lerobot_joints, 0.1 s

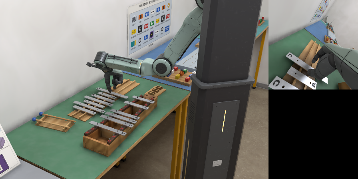R joints -55 22 70 -38 -100 98, 489 350 54, 2 -2 -100, 67 -74 3, 14, tips 20 33 149, 20 80 150, 8 52 89, -13 49 80. Torso joints 729. Base. Camera -1387 787 994, 86 -26 -44, -28 -96 3
{"j1.pos": -54.6, "j2.pos": 22.2, "j3.pos": 70.4, "j4.pos": -38.2, "j5.pos": -99.8, "j6.pos": 98.2, "grip.pos": 12, "thumb_x.pos": 19.6, "thumb_y.pos": 32.7, "thumb_z.pos": 148.7, "index_x.pos": 20.2, "index_y.pos": 79.9, "index_z.pos": 150.3, "middle_x.pos": 8.4, "middle_y.pos": 51.8, "middle_z.pos": 89.4, "ring_x.pos": -13.5, "ring_y.pos": 48.8, "ring_z.pos": 79.8, "t1.pos": 729.5, "forward.pos": 0.0, "left.pos": 0.0, "turn_left.pos": 0.0}

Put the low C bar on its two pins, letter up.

{"j1.pos": -54.6, "j2.pos": 22.2, "j3.pos": 70.5, "j4.pos": -38.2, "j5.pos": -99.7, "j6.pos": 98.1, "grip.pos": 12, "thumb_x.pos": 19.5, "thumb_y.pos": 32.8, "thumb_z.pos": 148.7, "index_x.pos": 20.0, "index_y.pos": 79.6, "index_z.pos": 150.2, "middle_x.pos": 8.3, "middle_y.pos": 51.9, "middle_z.pos": 89.6, "ring_x.pos": -13.5, "ring_y.pos": 49.0, "ring_z.pos": 79.5, "t1.pos": 729.5, "forward.pos": 0.0, "left.pos": 0.0, "turn_left.pos": 0.0}
